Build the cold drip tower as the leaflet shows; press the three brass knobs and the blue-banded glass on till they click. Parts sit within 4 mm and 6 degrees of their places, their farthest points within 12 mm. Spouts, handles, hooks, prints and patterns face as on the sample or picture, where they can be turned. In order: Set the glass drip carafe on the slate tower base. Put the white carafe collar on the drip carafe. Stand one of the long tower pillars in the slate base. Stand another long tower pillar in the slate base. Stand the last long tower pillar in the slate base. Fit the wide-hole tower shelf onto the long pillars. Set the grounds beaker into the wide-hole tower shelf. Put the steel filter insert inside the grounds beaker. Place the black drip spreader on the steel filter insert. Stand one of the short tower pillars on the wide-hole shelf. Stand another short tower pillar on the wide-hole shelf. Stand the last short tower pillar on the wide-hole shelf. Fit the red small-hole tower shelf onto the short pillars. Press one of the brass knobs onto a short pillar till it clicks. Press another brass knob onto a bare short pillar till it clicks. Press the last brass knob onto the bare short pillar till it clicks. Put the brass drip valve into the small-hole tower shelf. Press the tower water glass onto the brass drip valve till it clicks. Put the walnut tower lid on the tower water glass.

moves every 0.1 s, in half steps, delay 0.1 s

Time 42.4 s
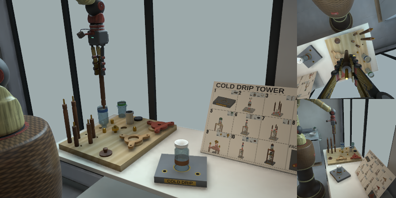C517 R449549533499600501434498575020e389427464

R584494429
R584496429
R586498430
R586500430
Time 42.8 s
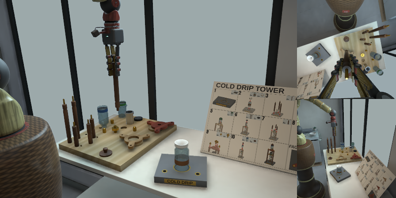C517 R467548518499600501434498575020e394427462

R586502430
R586504430
R586506430
R586506431497500497500
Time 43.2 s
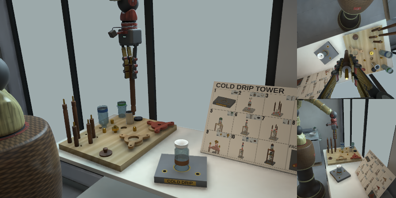C517 R486549503499600501434498575020e404430461

R586508431
R586510431
R586512431
R585512433
